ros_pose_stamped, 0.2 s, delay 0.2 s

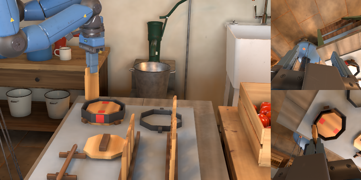R 429 -114 179, 0 0 -100, 18 -98 0, 8. L 545 157 203, 0 0 -100, 34 -94 0, 94. Base. Camera -122 -1425 603, 46 82 -34, 88 -48 1
right_pose: {position: {x: 0.4290, y: -0.1137, z: 0.1789}, orientation: {x: -0.996, y: -0.093, z: 0.002, w: 0.002}}
right_gripper: {position: 0.0078}
left_pose: {position: {x: 0.5447, y: 0.1567, z: 0.2027}, orientation: {x: -0.985, y: -0.174, z: 0.002, w: 0.001}}
left_gripper: {position: 0.0940}
base: {forward: 0.0000, left: 0.0000, turn_left: 0.000}

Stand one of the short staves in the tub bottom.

right_pose: {position: {x: 0.4301, y: -0.1139, z: 0.1663}, orientation: {x: -0.996, y: -0.093, z: 0.002, w: 0.002}}
right_gripper: {position: 0.0000}
left_pose: {position: {x: 0.5447, y: 0.1569, z: 0.2026}, orientation: {x: -0.985, y: -0.174, z: 0.002, w: 0.000}}
